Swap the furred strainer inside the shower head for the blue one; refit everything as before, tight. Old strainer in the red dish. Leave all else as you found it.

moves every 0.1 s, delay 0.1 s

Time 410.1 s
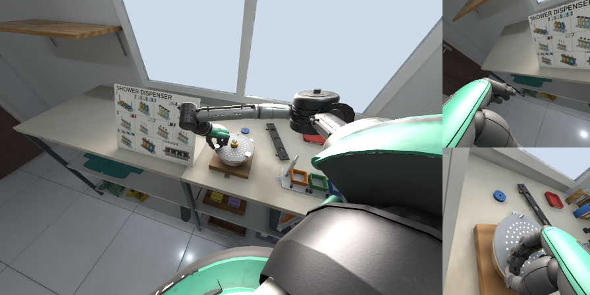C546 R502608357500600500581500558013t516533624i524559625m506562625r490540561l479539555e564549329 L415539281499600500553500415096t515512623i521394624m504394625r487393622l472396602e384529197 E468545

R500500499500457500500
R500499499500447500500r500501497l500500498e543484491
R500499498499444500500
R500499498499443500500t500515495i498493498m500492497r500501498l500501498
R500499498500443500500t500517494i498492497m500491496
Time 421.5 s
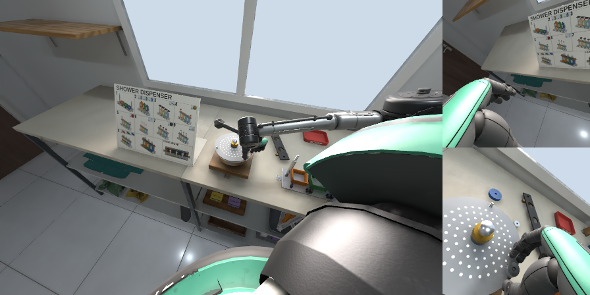C546 R534609347500600500553500585034t515522624i524571625m507571626r490540566l479539560e603540311 L415539280499600500553500415096t515512623i521394624m504394625r487393622l472396602e384529197 E468545

Rt500505500i500495500m499494500
hold
Rt500505500i500495500m500494500
Rt500504500i500495500m500494500
Rt500504500i500495500m500494500
Rt500504500i500495500m500499499
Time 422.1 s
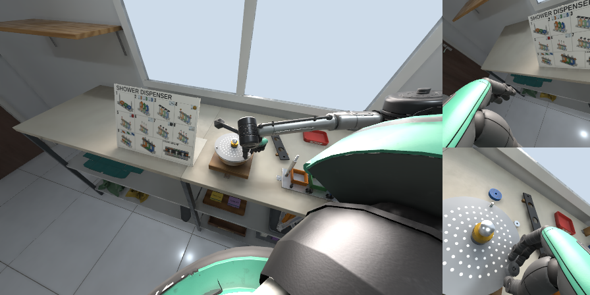C546 R534609347500600500552500585022t515528624i524565625m506564626r490540566l479539560e603540311 L415539280499600500553500415096t515512623i521394624m504394625r487393622l472396602e384529197 E468545

Rt500504500i500495500
Rt500499500i500495500
Rt500503499i500498499m500497499
Rt501511497i499495498m500494498r500500498l500501498
Rt501515495i498493497m500492497r500500497l500500497
Rt501514496r500500497l501500497
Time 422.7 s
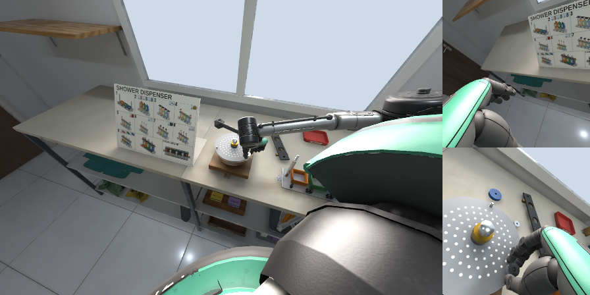C546 R534609347500600500553500585015t515531624i524560625m506563625r490540566l479539559e603540311 L415539280499600500553500415096t515512623i521394624m504394625r487393622l472396602e384529197 E468545

R500499500500496500500r500500497l501500497
R500499500500488500500m499492497r500500497
R500499499500479500500t501514495r500500497l500500498
R500499499500472500500i499493497r500500497l500500498
R500500499500469500500t500515495i499492497l500500498
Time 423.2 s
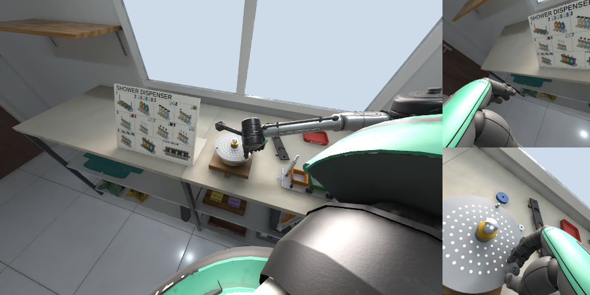C546 R534609347500600500539500592014t516532624i523560625m506562625r490540561l479539555e606538308 L415539280499600500553500415096t515512623i521394624m504394625r487393622l472396602e384529197 E468545

R500500499500468500500t500516495i499491497m500492497r500501497l500501498
R500499499501475500500t500519494i499491497m500491496
R500499499500486501500l500501499
R500499500500496501500t500518494r499501499l500501499
hold
